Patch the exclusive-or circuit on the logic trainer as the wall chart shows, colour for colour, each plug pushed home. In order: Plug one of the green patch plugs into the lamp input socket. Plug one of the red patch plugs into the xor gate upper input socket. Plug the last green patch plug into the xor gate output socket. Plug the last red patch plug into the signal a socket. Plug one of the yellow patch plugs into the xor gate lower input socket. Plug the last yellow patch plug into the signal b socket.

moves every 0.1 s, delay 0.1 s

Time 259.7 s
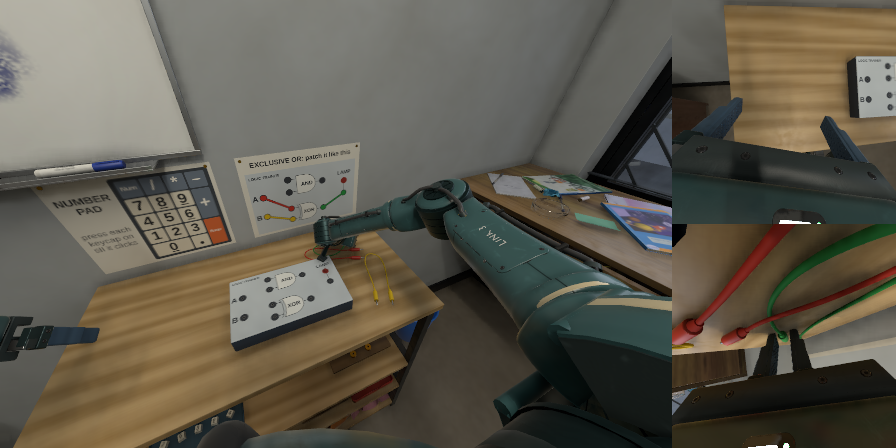C536 R515627405534564569411500545022e549553332 L393586293493587550599500513110e370539197

R500499500
R500494501
R501487502
R501483505
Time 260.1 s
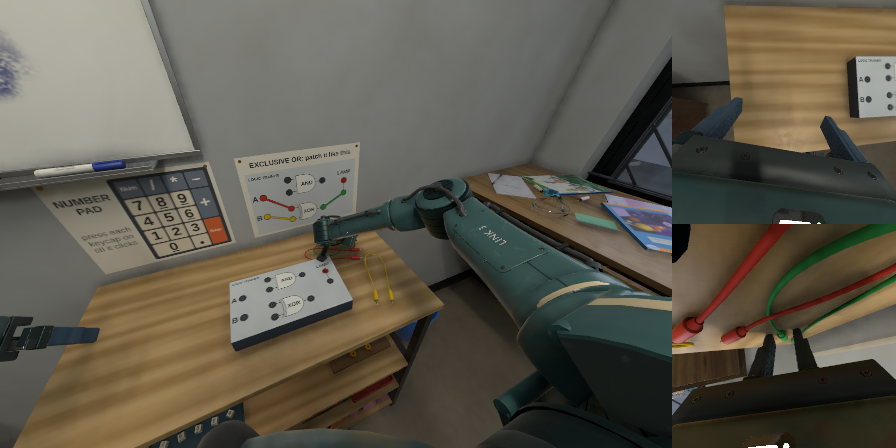C536 R515626405534564569411500545025e549552332 L393586293493587550599500513110e370539197

R502481509499501500500e499488501
R503481517499502500500
R504482525499503501500
R504490524498503501500
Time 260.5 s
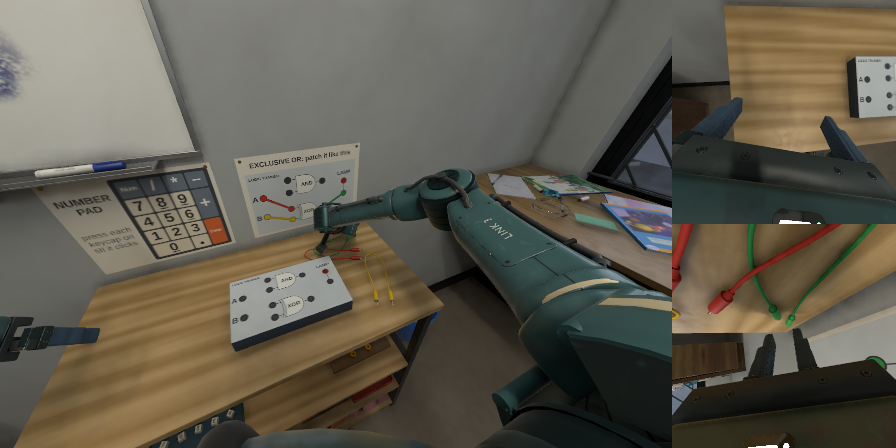C536 R516618410535565568411500546025e549548332 L393587293493587550599500513110e370539197

R503498519
R502504512499501500500
R501505506
R500503502
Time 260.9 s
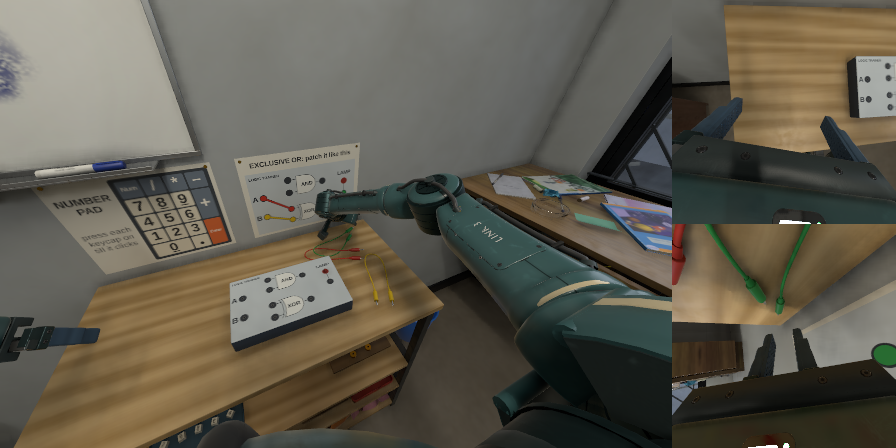C536 R518616418537567564413501549025e543551331 L393587293493587550599500513110e370539197

hold
hold
R498510498501500500500
R497520497
